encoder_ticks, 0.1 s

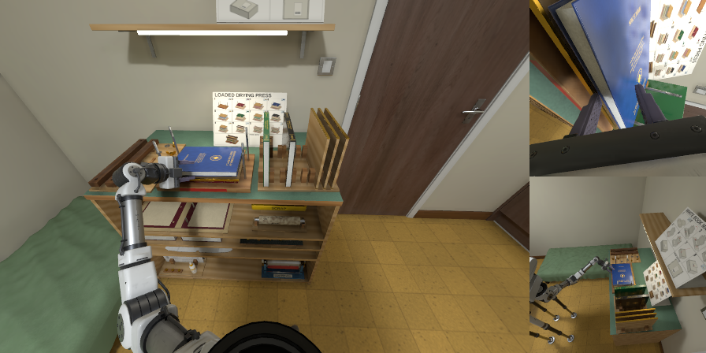R joints -66 54 39 83 -80 -77 115, 846 295 107, 76 -44 -48, 53 -1 85, 51. Torso joints 609. Base. Head 0 39. Camera 256 0 551, 78 0 -63, 0 -100 0
1292,2663,2488,2987,1140,1168,3355,51,609,0,0,2048,2048,2491

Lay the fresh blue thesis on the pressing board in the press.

1263,2632,2486,3045,1150,1153,3306,55,609,0,0,2048,2049,2491
